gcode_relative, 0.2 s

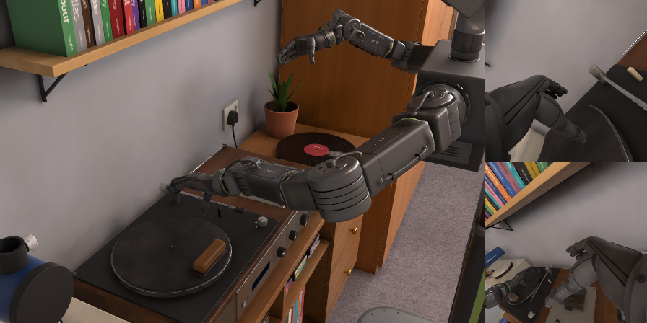R 505 -72 448, -5 91 -42, 100 5 -3, 81, tips 13 -10 103, 18 89 104, 3 90 105, -11 90 102, -24 88 86. L 590 382 202, 45 15 -88, -89 3 -45, 78, tips 13 7 104, 17 -82 106, 3 -85 105, -11 -86 102, -24 -85 87. Camera -10 1252 905, 40 -77 -49, -89 -46 0

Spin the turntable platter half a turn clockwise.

T2 G91 G1 X2.0 Y-1.5 Z-14.1 A-0.2 B-0.4 C0.1 S78.2
